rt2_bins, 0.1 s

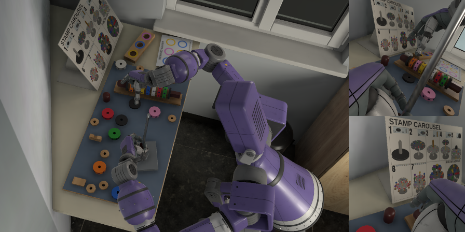R 620 -199 164, 24 24 -94, 70 -71 0, 72, tips 15 -12 123, 15 106 124, 6 44 74, -10 40 66. L 506 -8 122, -51 -60 -62, -76 65 0, 0, tips 18 -35 106, 19 -55 108, 6 -45 63, -10 -43 56. Base. Camera 390 740 1539, 2 -54 -84, -97 -21 12

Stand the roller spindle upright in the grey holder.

0 128 128 128 128 128 128 65 128 128 128 128 128 128 128 128 128 128 128 128 128 128 127 126 128 128 255 128 128 128 128 128 128 128 128 128 128 128 128 128 128 128
